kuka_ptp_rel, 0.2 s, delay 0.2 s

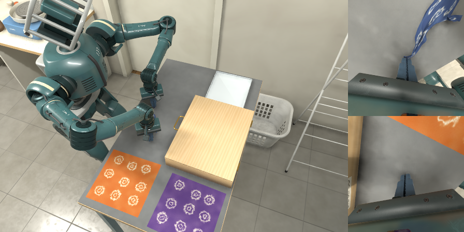R joints 105 25 -122 107 -83 63 -50, 411 -90 24, 0 0 -100, -80 -60 0, 2. L joints 91 37 -107 125 -99 77 -145, 332 114 21, -1 1 -100, -80 -60 0, 2. Torso joints 351. Base. Camera 827 -661 1091, -27 55 -79, 92 38 -5

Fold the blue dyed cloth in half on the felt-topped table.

R: PTP_REL {A1 -0.44, A2 -0.82, A3 0.46, A4 -1.92, A5 0.23, A6 0.58, A7 -4.24}
R: GRIP(2.8)
L: PTP_REL {A1 -0.24, A2 -0.31, A3 0.15, A4 1.68, A5 -0.55, A6 0.37, A7 4.70}
L: GRIP(1.6)
